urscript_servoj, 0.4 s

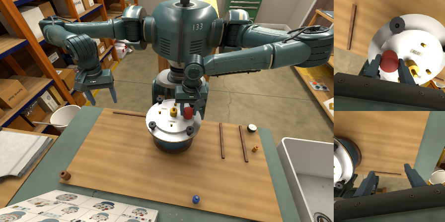R joints 102 63 -91 119 -80 96 37, 387 -260 265, 1 1 -100, 32 -95 0, 70. L joints 107 27 -106 121 -80 76 -81, 340 64 204, -1 0 -100, 15 -99 -1, 40. Torso joints 480. Base. Camera 774 51 676, -67 -12 -74, -16 99 -1
servoj([1.7801, 1.1075, -1.5802, 2.0761, -1.4044, 1.6724, 0.6473]) # right
rq_move(92) # right
servoj([1.8727, 0.4769, -1.8534, 2.1098, -1.3993, 1.3206, -1.4174]) # left
rq_move(162) # left
set_torso([0.480])
set_base([0.000, 0.000, 0.0000])

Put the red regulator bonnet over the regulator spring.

servoj([1.7795, 1.1073, -1.5804, 2.0748, -1.4046, 1.6724, 0.6464]) # right
servoj([1.8259, 0.4879, -1.8104, 2.1059, -1.4249, 1.3585, -2.2499]) # left
rq_move(173) # left
set_base([0.000, 0.000, -0.0001])
